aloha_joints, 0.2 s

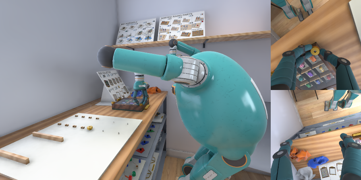R joints 143 116 -84 129 124 -110 -42, 291 -359 245, 0 0 -100, 0 100 0, 126, tips 0 -75 146, 12 74 147, -12 74 147. L joints 116 58 -82 126 -82 80 158, 374 81 61, 0 0 -100, 42 91 0, 19, tips 0 19 145, 12 -18 147, -12 -18 147. Torso joints 415. Base. Camera -43 822 299, 51 -84 -17, -86 -52 -3
[2.028, 1.006, -1.439, 2.196, -1.424, 1.401, 2.758, 0.15, 0.000, 0.019, 0.145, 0.012, -0.018, 0.147, -0.012, -0.018, 0.147, 2.490, 2.031, -1.458, 2.254, 2.170, -1.919, -0.734, 1.00, 0.000, -0.075, 0.146, 0.012, 0.074, 0.147, -0.012, 0.074, 0.147, 0.415, 0.000, 0.000, 0.000]

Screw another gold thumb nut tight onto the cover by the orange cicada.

[2.021, 1.005, -1.433, 2.194, -1.426, 1.406, 2.664, 0.12, 0.000, 0.014, 0.143, 0.012, -0.013, 0.145, -0.012, -0.013, 0.145, 2.490, 2.031, -1.458, 2.254, 2.170, -1.919, -0.734, 1.00, 0.000, -0.075, 0.146, 0.012, 0.074, 0.147, -0.012, 0.074, 0.147, 0.415, 0.000, 0.000, 0.000]
